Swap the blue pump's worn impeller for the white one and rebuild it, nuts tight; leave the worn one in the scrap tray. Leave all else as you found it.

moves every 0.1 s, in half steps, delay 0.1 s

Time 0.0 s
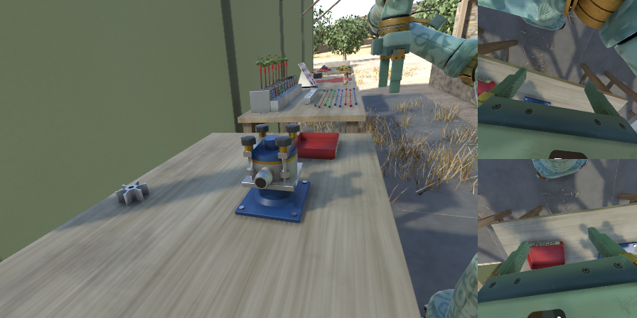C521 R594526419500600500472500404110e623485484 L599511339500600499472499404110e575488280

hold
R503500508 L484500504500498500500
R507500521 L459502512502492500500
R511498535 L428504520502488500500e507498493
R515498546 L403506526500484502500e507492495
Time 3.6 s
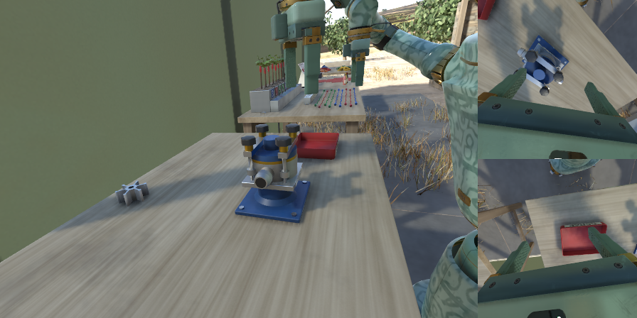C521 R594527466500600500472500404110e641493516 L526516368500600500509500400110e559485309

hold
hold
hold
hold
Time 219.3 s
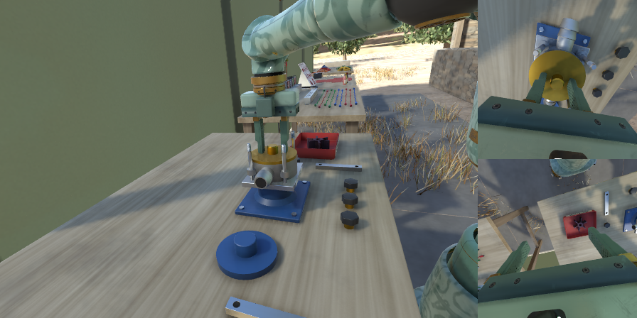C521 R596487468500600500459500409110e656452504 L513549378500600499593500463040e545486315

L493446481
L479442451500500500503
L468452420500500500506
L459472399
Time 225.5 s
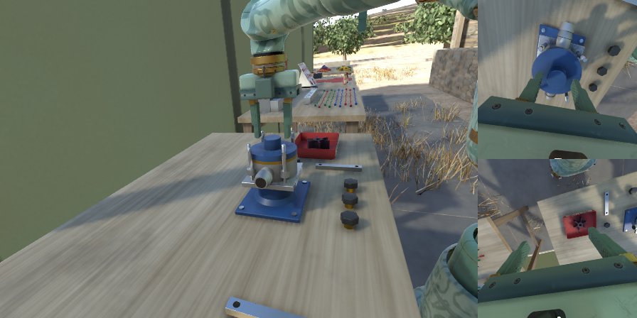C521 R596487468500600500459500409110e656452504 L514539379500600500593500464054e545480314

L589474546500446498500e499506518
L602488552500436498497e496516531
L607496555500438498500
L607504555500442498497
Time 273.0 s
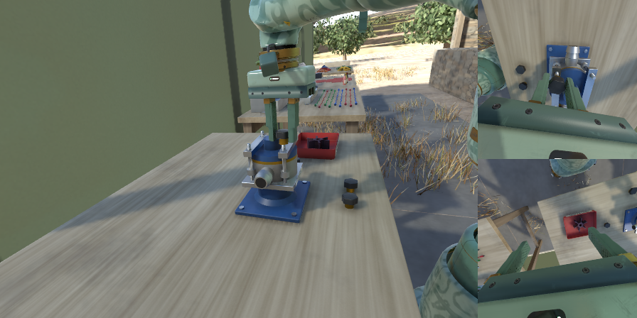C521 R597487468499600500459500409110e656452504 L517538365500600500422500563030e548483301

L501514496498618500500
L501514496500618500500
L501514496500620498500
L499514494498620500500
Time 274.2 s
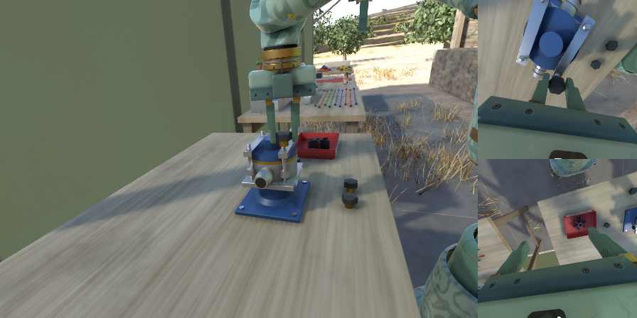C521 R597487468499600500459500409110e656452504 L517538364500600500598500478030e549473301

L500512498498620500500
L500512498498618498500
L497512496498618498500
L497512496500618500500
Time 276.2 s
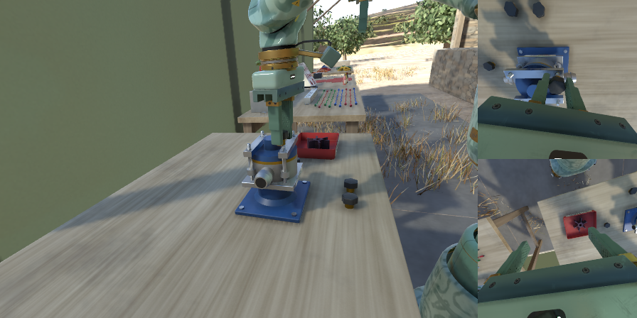C521 R597487468499600500459500409110e656452504 L517539365500600500442500419030e551457307

L502484498500472500500
L502484500502438500500
L502492500500410498500
L500498500500402498500
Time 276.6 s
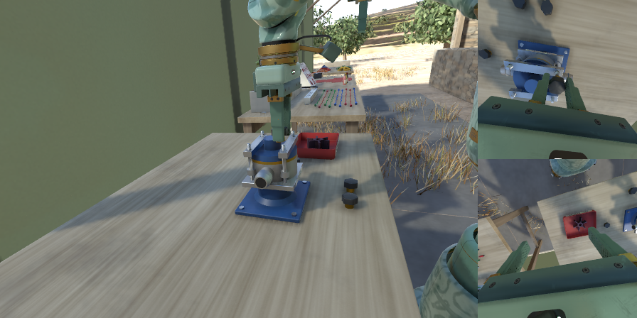C521 R596487467500600500459500409110e656452504 L517536364500600500464500407030e551458306

L500498500500400500500
L500498500500400500500
L502496500502400500500
L502498500502398502500
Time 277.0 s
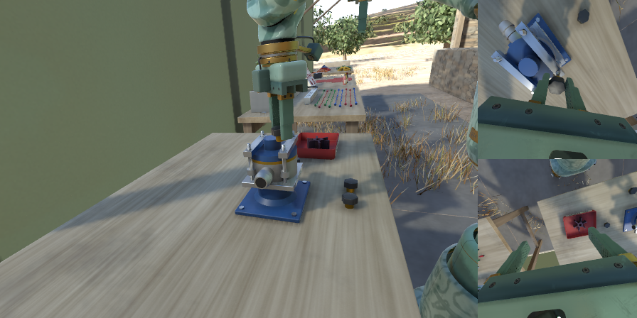C521 R596487468500600500459500409110e656452504 L516536364500600499538499408030e551458306

L502498500500398500500
L500498500500398500500
L500498500500400500500
L502498500500400500500
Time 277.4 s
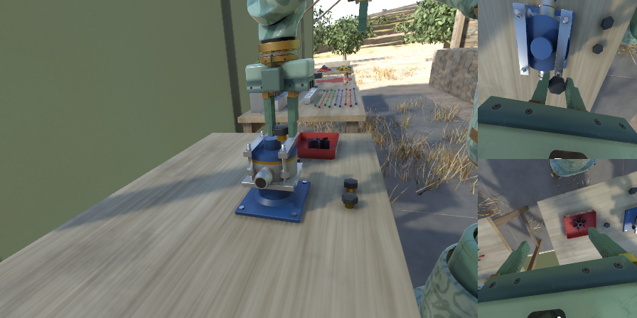C521 R596487468500600500459500409110e656452504 L516536364500600499592500462030e551459305

L502498500500398500500
L502498500500398500500
L500498500500398500500
L500498500502398500500
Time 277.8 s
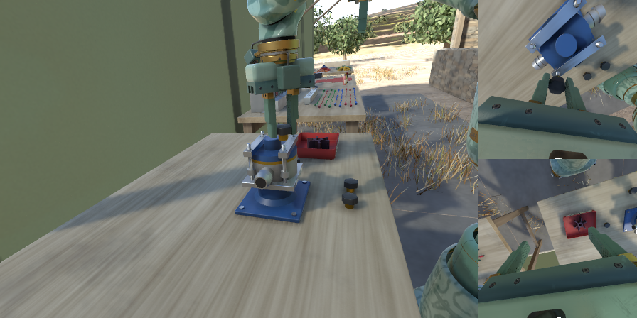C521 R596487468500600500459500409110e656452504 L517535365500600499593500537030e550460305

L502498500502400500500
L502498500500400500500e502498498
L502498500500400500500
L502498500500398500500
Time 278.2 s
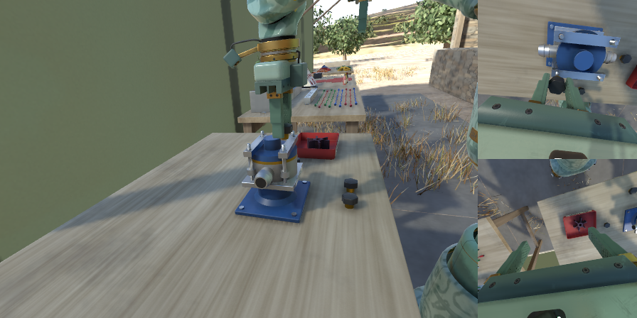C521 R596487467500600500459500409110e656452504 L517535364500600500540500592030e550461304

L502498498500398500500
L500498498500400500500
L500498500500398500500
L502498502500398500500e500498502
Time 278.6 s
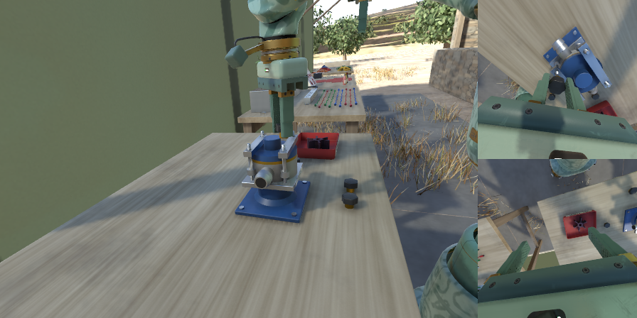C521 R596487467500600500459500409110e656452504 L517535364500600499464500593030e550462303

L502498500500400500500
L502496500500398498500
L502498500502398498500
L500500500500398500500
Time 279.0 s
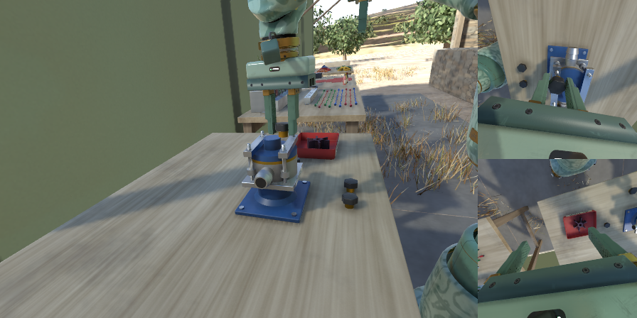C521 R597487468500600500459500409110e656452504 L517535365500600499409501541030e550462304

L500498498500398500500
L502498500500400500500
L502498500500410500500
L500498500500440500500
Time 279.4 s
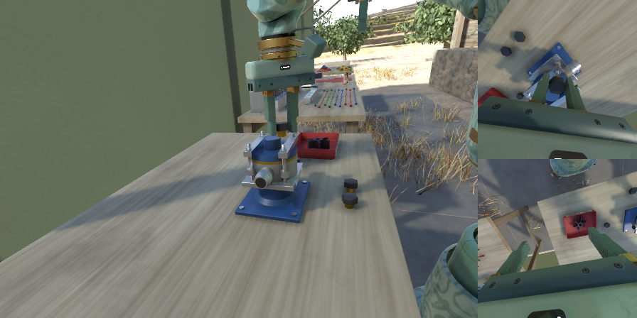C521 R596487468500600500459500409110e656452504 L517535364500600499406500465030e550464303

L502498500500470500500
L502500500500482500500
L505500503500484500500e498510498
L505500507500486500500e491558493
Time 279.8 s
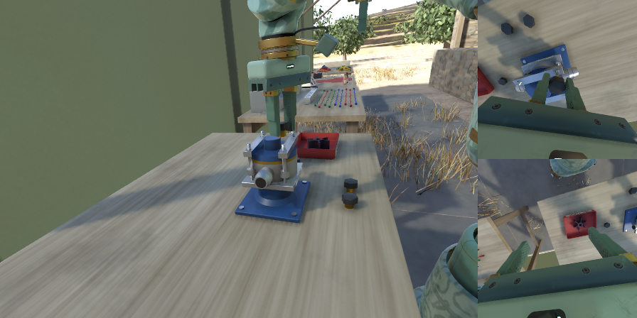C521 R596487468500600500459500409110e656452504 L517534365500600499422500437030e550465303

L500500500500482500500e491600481
L497498490502478500500e496580486
L499502492500480500500e499550494
L500500500500484500500e500540500
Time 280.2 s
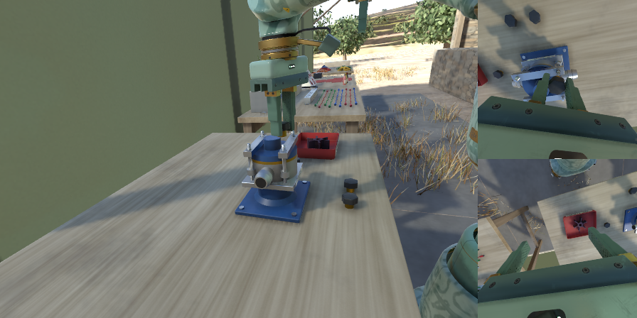C521 R596487467500600500459500409110e656452504 L517534365500600499432500427030e548479300

L502500500500486500500e500542502
L502500498500490500500
hold
L500498500
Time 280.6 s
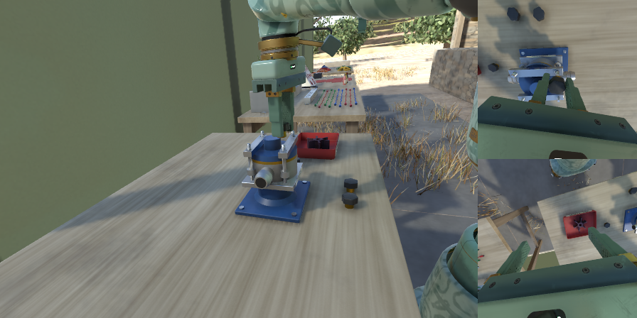C521 R596487468500600500459500409110e656452504 L517534364500600500440500420030e548487300

hold
L502502500
L503514495500498500500e502520498
L503526493500496500500e504534497
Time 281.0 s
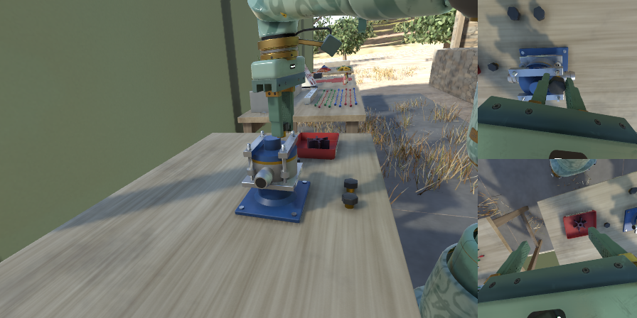C521 R596487468500600500459500409110e656452504 L517535365500600499440500420030e548487300

L502528498500496500500e504532499
L502522500500510500500e502520500
L500514498500554502500
L497504496500596502500
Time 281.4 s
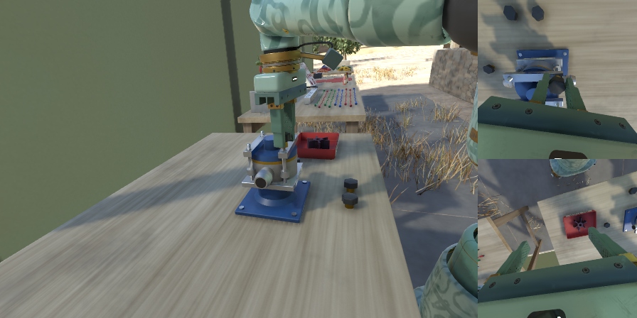C521 R597487468500600500459500409110e656452504 L517540364501600500439500421030e549493300

L495502497498614502500
L496502499498616502500
L496502499500618502500
L496502501500618502500
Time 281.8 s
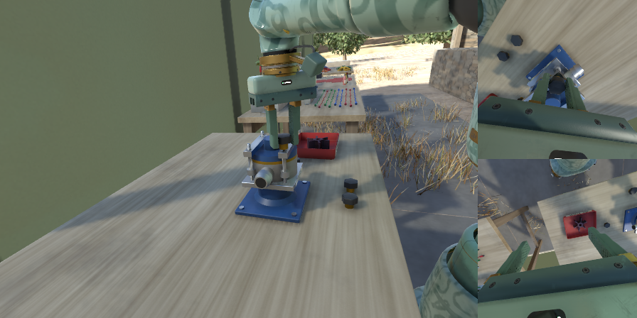C521 R597487468500600500459500409110e656452504 L517540363501600499400501500030e548488300

L496502501500618502500
L498502502500618502500
L498502502500618502500
L500502502502618502500
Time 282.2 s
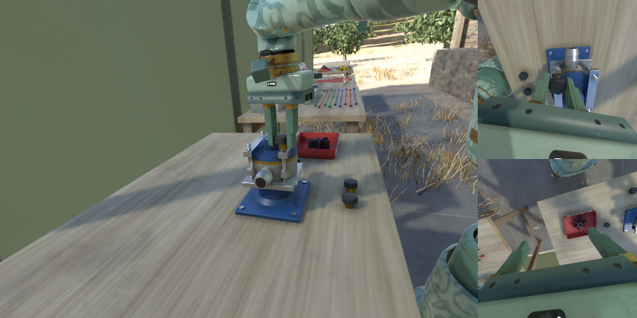C521 R597487468500600500459500409110e656452504 L516540364501600499429501571030e548485300

L500502502502618502500
L502502502502616502500
L502502502502616502500
L504502499502616500500
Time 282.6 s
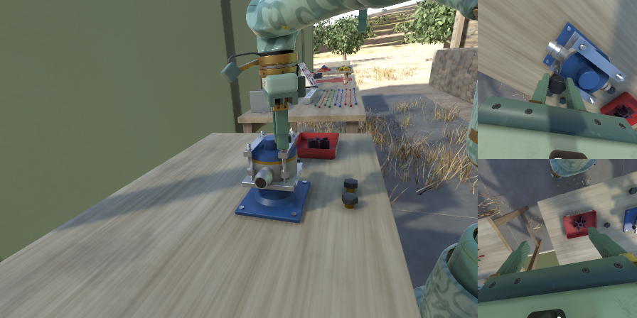C521 R597487468500600500459500409110e656452504 L516540365500600499511501599030e548481301

L504500499502618500500
L504500499500618500500
L504500497500618500500
L504500497500618500500
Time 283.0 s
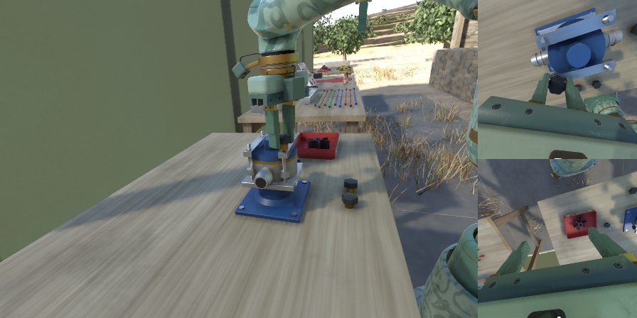C521 R597487468500600500459500409110e656452504 L516540365500600499585501553030e548478301

L503500495500616500500
L503500493500616500500
L503500493500618500500
L501500494500618500500
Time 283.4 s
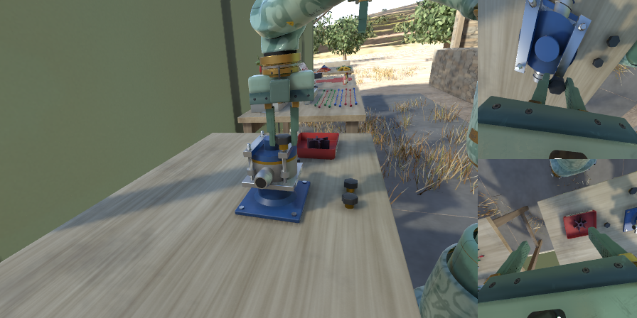C521 R597487468500600500459500409110e656452504 L517541365500600499595500467030e548475301

L501500494500618500500
L499500494498616500500
L499500492498616500500
L497500492500618500500
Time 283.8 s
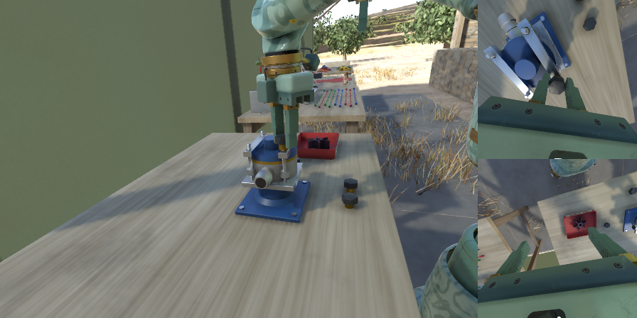C521 R597487468500600500459500409110e656452504 L518541365500600499534499406030e549472301

L497500494498618500500
L497500494498606502500e503480504
L497500496500562502500
hold
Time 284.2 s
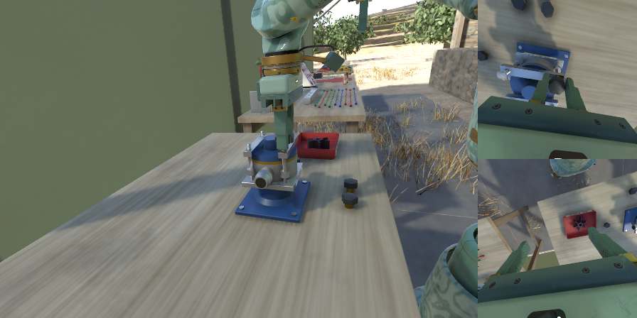C521 R597487467500600500459500409110e656452504 L518541364500600500450500413030e549469301

hold
L498500498500492500512
L498500498500450500500
L498498500500406500500
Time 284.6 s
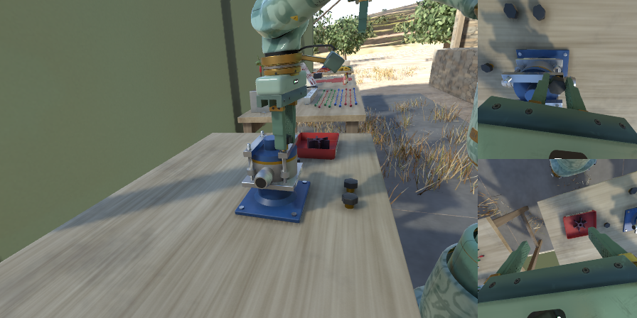C521 R597487468500600500459500409110e656452504 L518541364501600500444500417040e549469302

L500496500500388502500
L502498500500384500500
L502500500500382500500
L500498500500382500500
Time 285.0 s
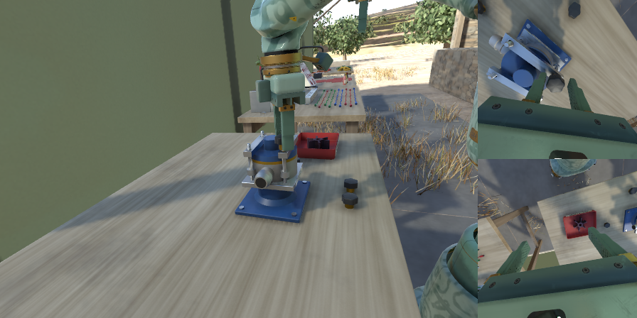C521 R597487468500600500459500409110e656452504 L517540364500600500520499402042e549471301

L500498502500384500500
L500500500500384500500
L500498500500382500500
L500498500500384500500
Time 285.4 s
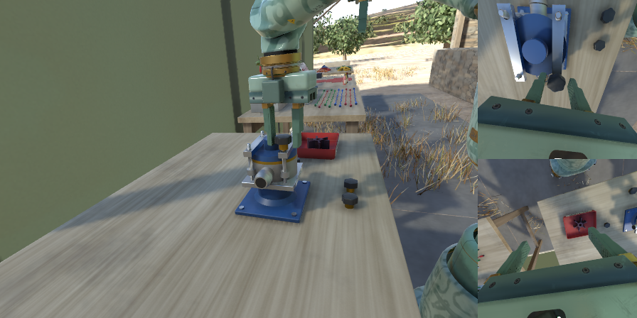C521 R596487468500600500459500409110e656452504 L517540364500600499589499455042e549473301

L500498500500384500500
L502498500500382500500e500506498
L502500500500382500500
L500498500500384502500
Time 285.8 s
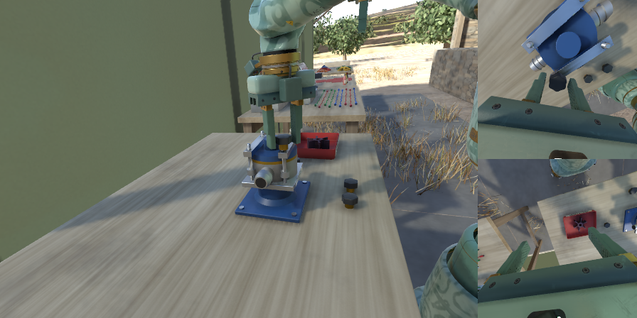C521 R596487468500600500459500409110e656452504 L517540364501600499591500542042e548476300

L500498500500382500500
L500498500500382500500
L500498500500384500500
L502500500500384500500
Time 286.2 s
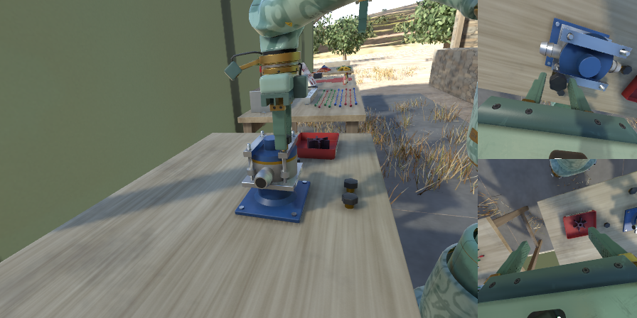C521 R596487468500600500459500409110e656452504 L517540364500600499524501597042e548478300

L500500500500384500500
L502500500500382500500
L500498500500382500500
L500498500500384500500
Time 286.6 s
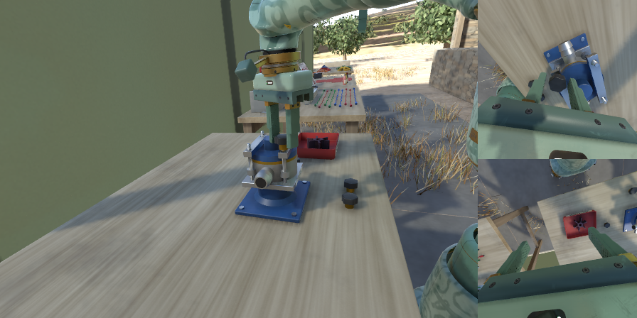C521 R596487468500600500459500409110e656452504 L517540364500600499439501579042e548482300

L502498502500384500500
L502498502500384500500
L500500500500384500500
L500500500500400500460
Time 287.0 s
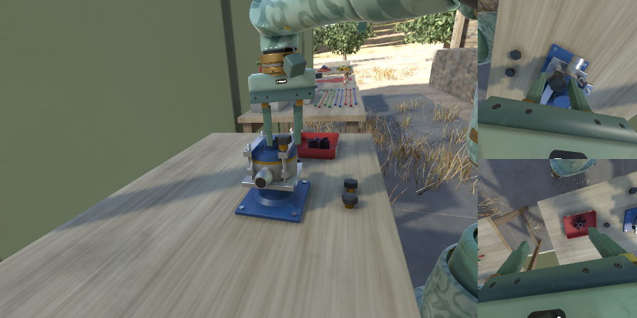C521 R596487468500600500459500409110e656452504 L517540364500600499400500503042e548486300

L500498500500482500500
L500498500500570500500
L500498500500610500500
L500498500500618500500
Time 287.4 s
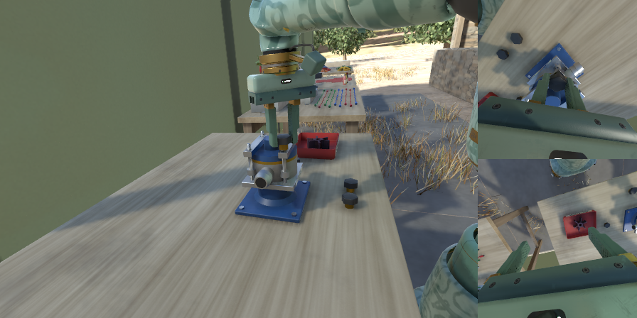C521 R597487467500600500459500409110e656452504 L517540364500600499401500487029e548487300

L500498500500618500500
L500498500500616500500
L502498500500616500500
L502498500500616500500
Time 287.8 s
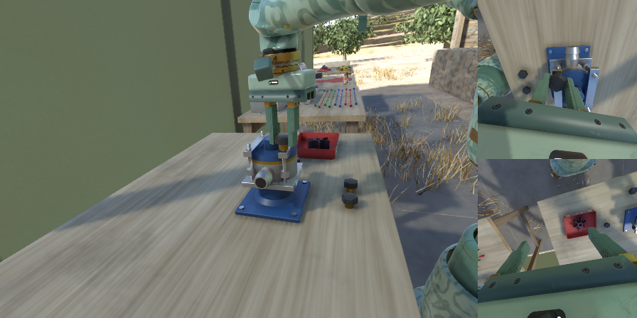C521 R597487467500600500459500409110e656452504 L517540364500600499428501569029e548483300

L502498500500618500500
L502498500500618500500
L502498500500616500500
L502498500500616500500
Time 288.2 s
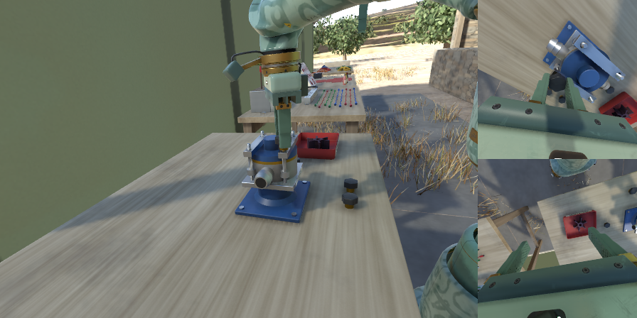C521 R596487468500600500459500409110e656452504 L517540364500600499509501600029e548480300

L502498498500618502500
L502498498500618502500
L502498498500616500500
L502498498500616500500
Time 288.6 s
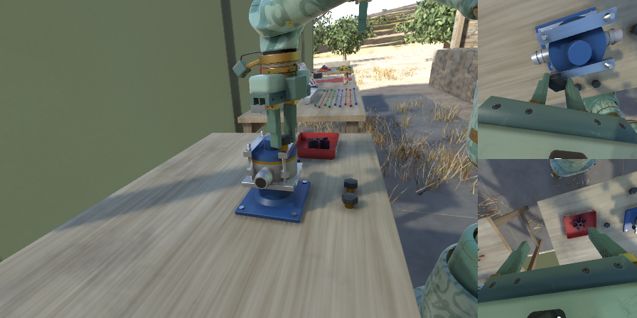C521 R596487468500600500459500409110e656452504 L517540364500600499584500555029e548476300

L502498498500618500500
L502498498500616500500
L502498498500618502500
L502498498500618502500
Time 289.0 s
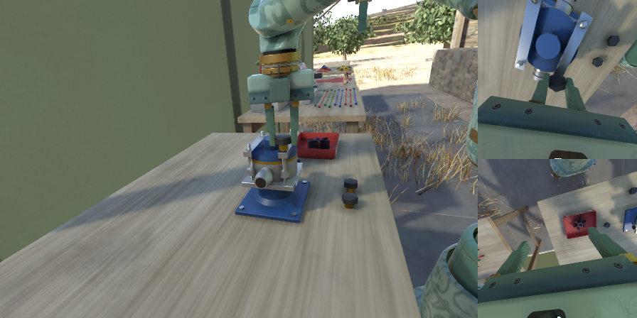C521 R596487468500600500459500409110e656452504 L517540364500600499595499469029e548474301

L502498498500618502500
L502498498500616502500
L502498498500616502500e502482502
L502498498500616500500
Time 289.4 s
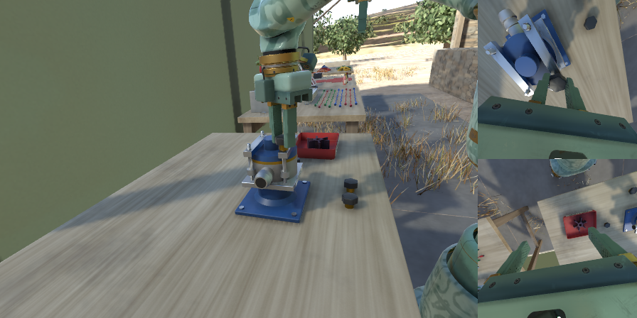C521 R596487468500600500459500409110e656452504 L517540364500600499535499406029e549471302

L502498498500618500500
L502498498500602502512e501484506
L502498498500518500500
L500498500500430500500
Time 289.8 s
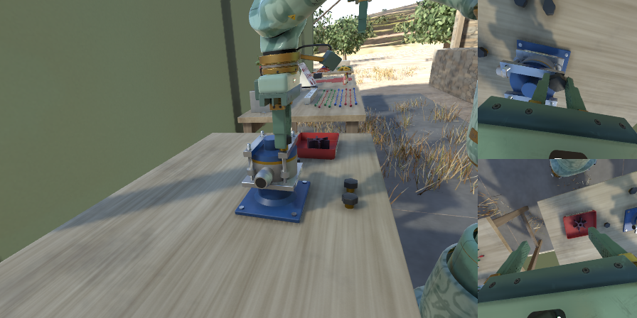C521 R596487468500600500459500409110e656452504 L517540364500600499453499412038e549467303

L500500500500390500500
L500498500500382500500
L502500500500382500500
L502500500502382500500
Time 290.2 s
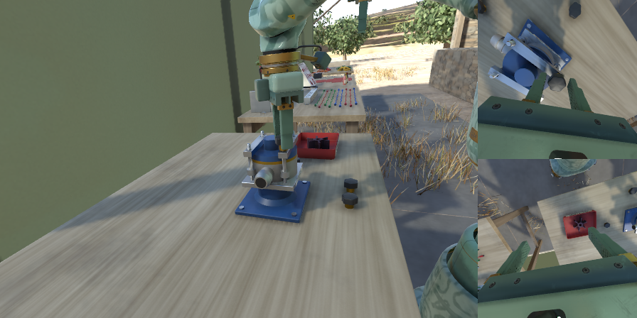C521 R596487468500600500459500409110e656452504 L517540364500600499520499402041e549469302

L500498500500384502500
L500498500500384500500
L502500500500384500500
L502500498500384500500
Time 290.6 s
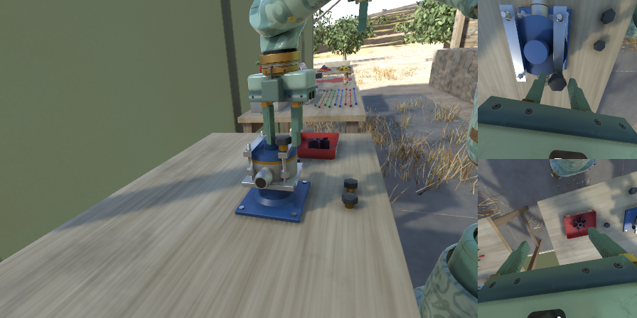C521 R596487468500600500459500409110e656452504 L517540364500600499589499455041e549471302

L500500500500382500500e500506498
L500498500500382500500
L500498500500384500500
L502498500500384502500
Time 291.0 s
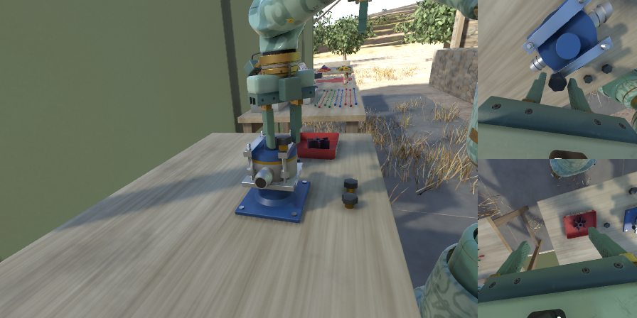C521 R596487468500600500459500409110e656452504 L517540364500600499591500542041e548473301

L502500500500384500500
L500500500500382500500
L500500500500382500500
L500498500500384500500
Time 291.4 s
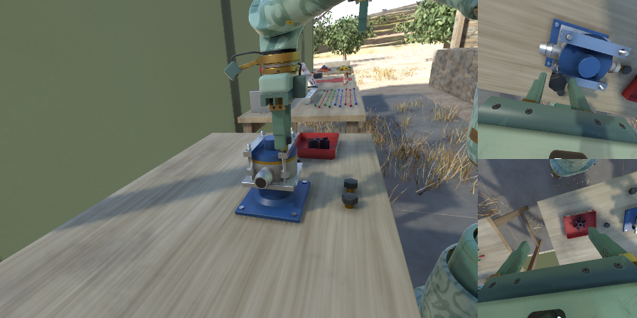C521 R596487468500600500459500409110e656452504 L517540364500600499524501597041e548476301

L502500500500384500500
L502500500500384500500
L502500500500384500500
L500498500500382500500
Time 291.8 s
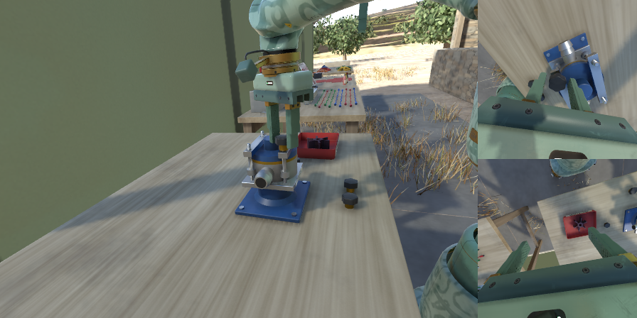C521 R596487468500600500459500409110e656452504 L517540364500600499440501580041e548480300

L500498498500382500500
L502500498500384500500
L502500500500384500500e500512500
L500500500500392500500
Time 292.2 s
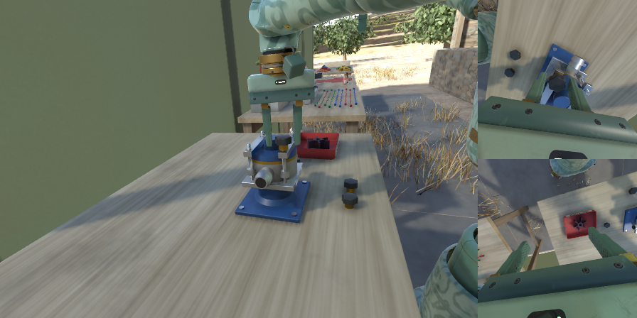C521 R596487468500600500459500409110e656452504 L517540364500600499400500502041e548484300

L500500500500432500500
L502500500
hold
L500498500500500500500
